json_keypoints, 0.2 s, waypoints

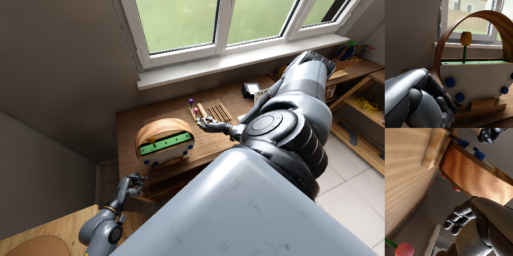R 409 -402 155, 96 -25 -14, 26 96 5, 40, tips 16 19 124, 26 75 125, 6 75 125, -13 40 66. L 351 29 116, -7 -71 -70, -91 33 -25, 0, tips 24 -44 81, 24 -47 124, 6 -44 75, -13 -40 67. Base. Head -41 55. Camera 104 -47 738, 43 -37 -82, -65 -76 0
{"right": {"points": [293.9, -372.0, 171.5, 401.0, -431.1, 153.4, 416.6, -373.7, 156.4], "thumb": [16.4, 18.9, 124.0], "index": [26.1, 74.7, 124.9], "middle": [5.6, 75.3, 124.7], "ring": [-13.1, 40.1, 66.5]}, "left": {"points": [359.1, 114.4, 199.6, 342.1, 32.1, 113.4, 360.3, 25.5, 118.3], "thumb": [23.6, -43.9, 80.6], "index": [23.5, -47.4, 123.9], "middle": [5.6, -43.6, 75.2], "ring": [-13.1, -40.0, 67.0]}, "base": [0.0, 0.0, 0.000], "head": [-0.713, 0.968]}

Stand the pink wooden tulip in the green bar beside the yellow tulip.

{"right": {"points": [361.0, -386.9, 133.2, 463.5, -453.8, 115.6, 483.4, -397.5, 119.1], "thumb": [16.5, 18.7, 124.0], "index": [25.8, 74.8, 124.9], "ring": [-13.2, 40.4, 66.3]}, "left": {"points": [359.2, 114.8, 199.6, 342.1, 32.5, 113.4, 360.4, 25.9, 118.4], "thumb": [24.5, -43.8, 80.3], "index": [23.4, -45.8, 123.0], "middle": [5.6, -43.3, 75.5], "ring": [-13.0, -40.0, 66.9]}, "head": [-0.711, 0.968]}
